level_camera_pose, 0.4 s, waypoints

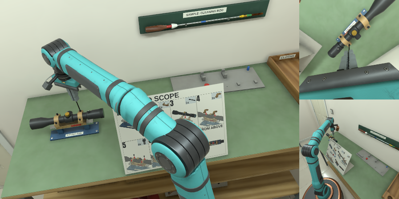R -360 718 728, 0 100 0, -92 0 39, 4. Base. Camera 1757, -5 72 70, 100 7 0
R410680432500600500408500539004 B500500500

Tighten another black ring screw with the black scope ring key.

R410680432500600500421500439004
